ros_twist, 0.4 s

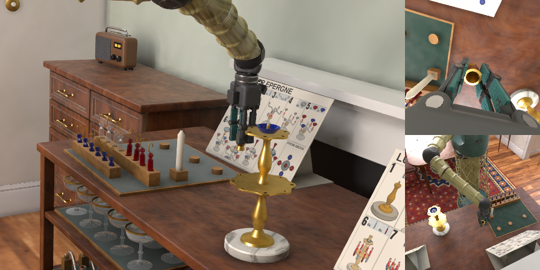R 899 -224 172, 0 0 -100, 0 -100 0, 26. Base. Camera -111 -1728 657, 49 83 -26, 87 -49 7

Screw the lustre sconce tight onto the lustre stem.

twist: {linear: {x: -0.069, y: -0.164, z: 0.104}, angular: {x: 0.00, y: 0.00, z: 1.01}}
gripper: {position: 0.000}
cmd_vel: {linear: {x: 0.000, y: 0.000}, angular: {z: 0.000}}
